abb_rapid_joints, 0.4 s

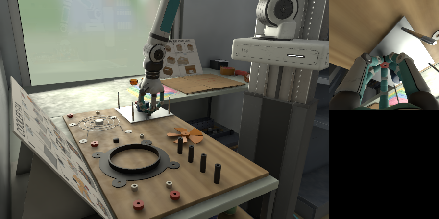R joints 44 47 115 -32 16 103, 372 -354 870, -4 -16 -99, -44 -88 17, 18, tips 0 -15 145, 17 -6 146, 13 12 146, -10 14 145, -16 -2 146. Torso joints 809. Base. Camera 1072 445 1243, -66 -67 -33, -71 70 1
MoveAbsJ [44.1,46.8,114.6,-32.3,16.1,103.0], vmax, fine, tool0;
g_MoveTo 17.9;
Set_thumb [0.0,-15.2,145.3];
Set_index [16.8,-5.7,145.9];
Set_middle [13.3,12.2,146.4];
Set_ring [-10.3,14.2,144.8];
Set_little [-15.9,-2.1,145.8];
Set_torso [808.8];
Set_base [0.0,0.0,0.0];

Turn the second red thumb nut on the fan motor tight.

MoveAbsJ [44.1,46.8,114.6,-33.5,16.1,110.5], vmax, fine, tool0;
g_MoveTo 5.0;
Set_thumb [0.0,-15.5,144.4];
Set_index [17.0,-5.9,145.1];
Set_middle [13.1,12.7,146.4];
Set_ring [-10.1,15.2,144.8];
Set_little [-16.0,-2.3,145.7];
